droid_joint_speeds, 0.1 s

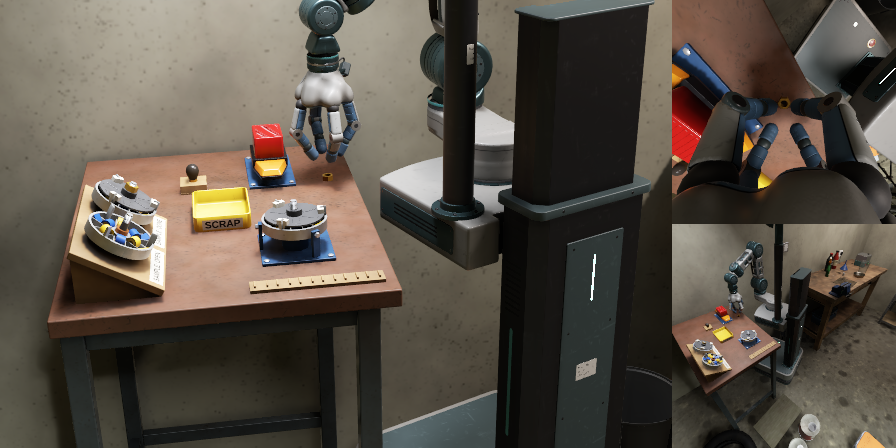R joints 11 -88 -4 132 0 53 -94, 281 228 62, 0 0 -100, -99 16 0, 32, tips 0 -25 157, 25 0 158, 0 26 158, -25 0 158. Torso joints 544. Base. Camera -1363 1110 714, 81 -44 -40, -49 -87 -3

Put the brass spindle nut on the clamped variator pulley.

[0.00, 0.02, 0.20, 0.15, 0.00, -0.34, 0.05, 0.80, 0.000, 0.000, 0.000, 0.000, 0.000, 0.000, 0.000, 0.000, 0.000, 0.000, 0.000, 0.000, 0.000, 0.000, 0.000, 0.00]
